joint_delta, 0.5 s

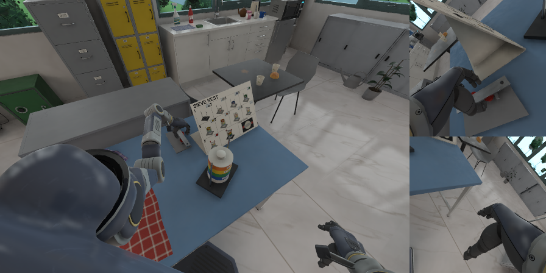R joints 60 -19 -28 126 13 -79 -35, 352 -266 902, 0 1 -100, 100 0 0, 96, tips 15 -12 123, 21 102 125, 4 107 125, -12 107 122, -28 105 102. L joints 40 44 -1 46 35 -76 -71, 557 460 852, 0 0 -100, -89 45 0, 46, tips 15 -17 124, 24 -77 125, 6 -77 125, -10 -40 66, -21 -39 59. Torso joints 651. Base. Head 30 48. Camera 101 41 1511, 58 33 -75, 50 -87 0

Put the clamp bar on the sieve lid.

Rt500500500i500504498m500500500r500500500l500500499 L503525502435508526460493t500494500i500503500m500503500r500500499l500500500 B500500500
